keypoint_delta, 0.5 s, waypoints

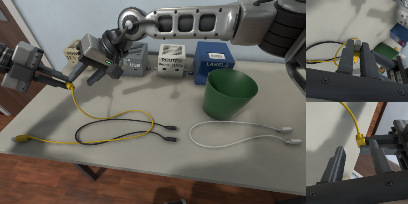R -196 246 314, -76 64 -7, -55 -70 -45, 40. L -256 268 324, 69 69 23, 55 -70 45, 12. Base. Head -9 47. Camera 1187, 0 74 68, 100 0 0

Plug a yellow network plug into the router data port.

R490503500496494493508510503 L500500499493509496506492506 B500500500 E500500
